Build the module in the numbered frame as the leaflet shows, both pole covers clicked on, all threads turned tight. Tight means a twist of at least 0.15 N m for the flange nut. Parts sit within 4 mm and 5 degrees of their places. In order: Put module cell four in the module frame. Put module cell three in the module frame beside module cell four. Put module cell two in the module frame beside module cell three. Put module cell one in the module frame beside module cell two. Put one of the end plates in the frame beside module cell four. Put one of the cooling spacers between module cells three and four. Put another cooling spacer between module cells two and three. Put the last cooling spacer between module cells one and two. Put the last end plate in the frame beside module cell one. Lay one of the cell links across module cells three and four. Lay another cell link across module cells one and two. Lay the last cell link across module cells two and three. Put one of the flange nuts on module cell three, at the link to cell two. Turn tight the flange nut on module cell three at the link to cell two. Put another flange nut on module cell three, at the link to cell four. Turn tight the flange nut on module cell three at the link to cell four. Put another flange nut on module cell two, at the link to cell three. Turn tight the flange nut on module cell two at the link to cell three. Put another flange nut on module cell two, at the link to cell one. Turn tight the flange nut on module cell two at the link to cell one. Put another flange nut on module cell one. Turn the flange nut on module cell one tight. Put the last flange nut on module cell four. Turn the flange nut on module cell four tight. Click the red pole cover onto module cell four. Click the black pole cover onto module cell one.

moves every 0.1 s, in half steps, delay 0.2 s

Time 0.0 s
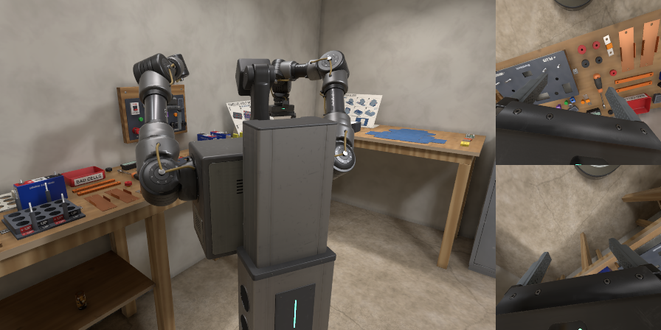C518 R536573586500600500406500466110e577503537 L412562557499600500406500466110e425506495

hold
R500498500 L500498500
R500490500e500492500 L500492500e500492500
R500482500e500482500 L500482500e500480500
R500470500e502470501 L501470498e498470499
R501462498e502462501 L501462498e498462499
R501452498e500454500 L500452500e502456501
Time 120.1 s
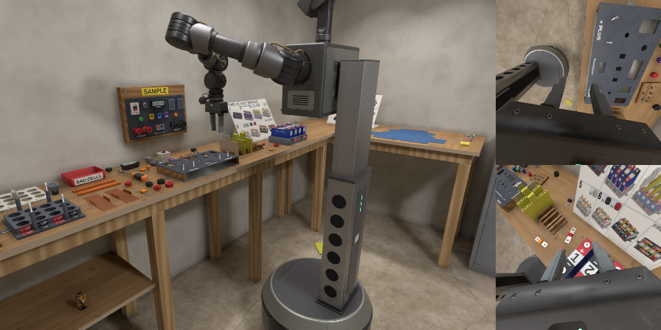C518 R557569749431570484477500597051e653498721 L464569581500600500435500576046e442472532

hold
L499500502
hold
hold
hold
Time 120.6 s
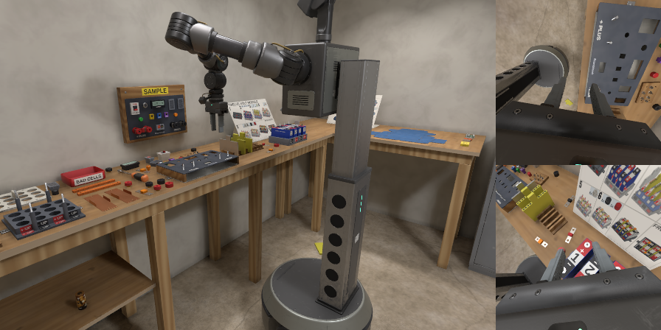C518 R557569749431570484477500597051e653498721 L464569582500600500435500576046e442472532

B500500503
B500500511
B500500524
R496498499500498500500 B500500538
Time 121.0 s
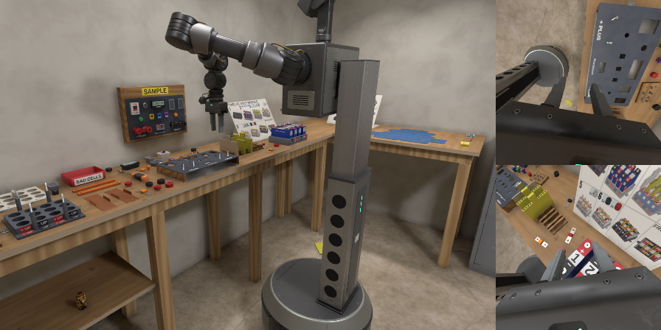C518 R556569748431570483476500597051e651498722 L464569580500600500434500575046e442472530

B500500550
R495498496 L498502495 B500500560
R497500497 B500500568
L501500496 B500500575
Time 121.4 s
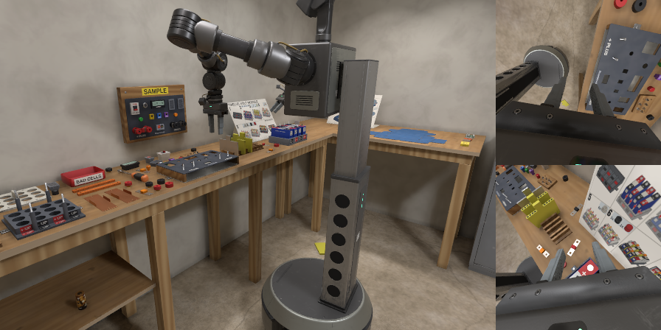C518 R532569743434570473463500593051e631498729 L464569564500600500425500566046e449472512

B500500579
R498498499 B500500581
B500500580
B500500578
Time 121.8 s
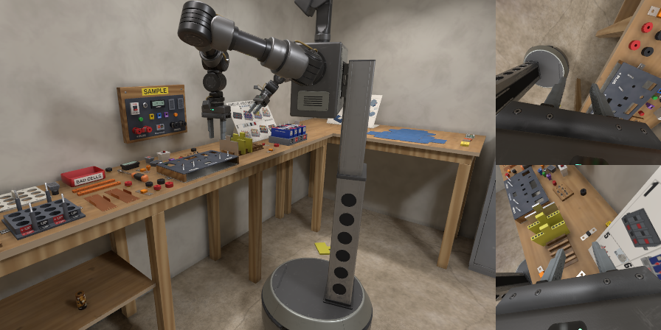C518 R496569727442570460443500582051e595498735 L469569537500600500412500548046e466472483

B500500573
B500500566
R504500501 B500500557
B500500547
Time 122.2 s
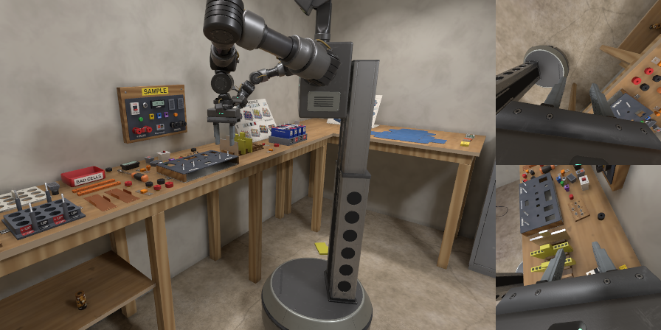C518 R463569701453570447426500567051e561498733 L481569511500600501403500526046e488472459

B500500534
R503500503 L499498504 B500500521
B499500509
R502500505 B492500501
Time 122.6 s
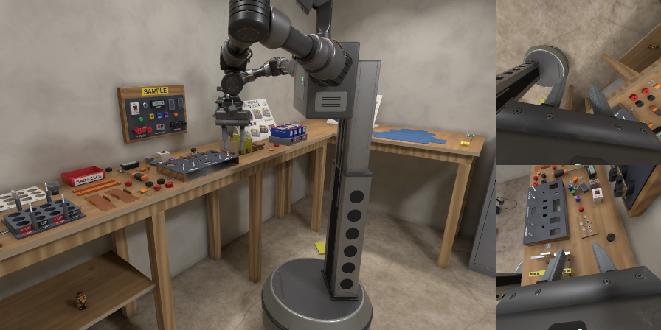C518 R452569690457571443420500560051e544498730 L486569502500600501402500518046e500472449

R503500503 L501500503 B481500499
B467500499
B455500500
L512496498499500502500 B445500500
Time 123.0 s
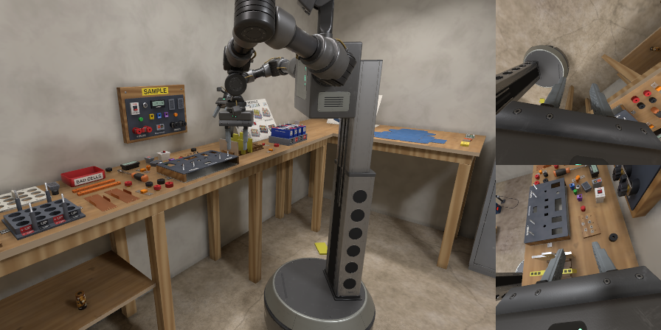C518 R458570691458571443420501560051e551498730 L492569503501600500402501518046e507472450

L509496499 B439500500
B434500500
B433500500
B435500500
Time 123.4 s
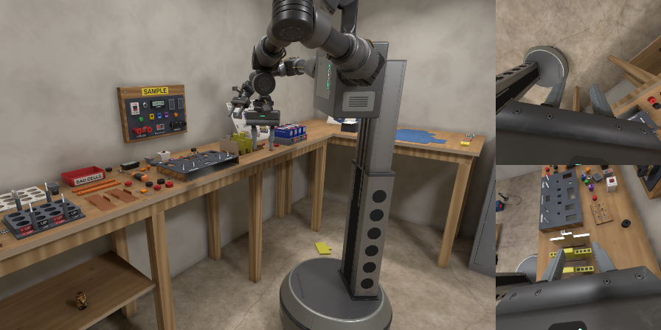C518 R484569691457570443420500560051e575498730 L518569502500600500402500518046e531472450

B440500500
B448500501
B458500501
B469500500
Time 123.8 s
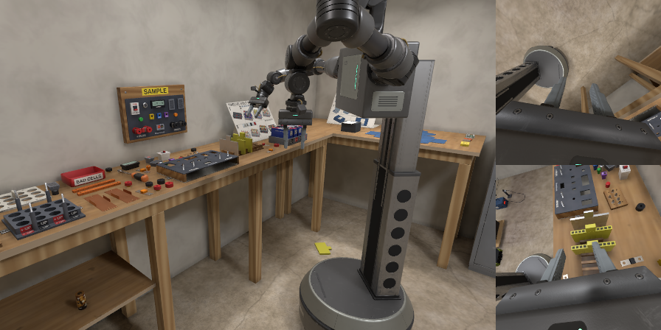C518 R510568691457570443420500560051e600498730 L544568503500600500402500518046e557471450

B482500500
B494500498
B500500492
B501500481
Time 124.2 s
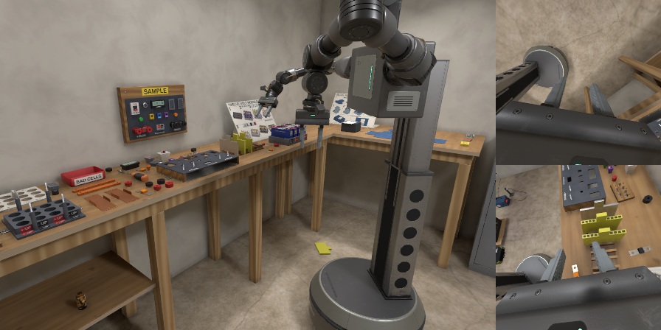C518 R519568691457570443420500560051e609498730 L552568503499600500402499518046e565471450

B500500469
R505498504 B500500458
R507498505 L505496504 B500500448
R505500504500502500500 B500500440
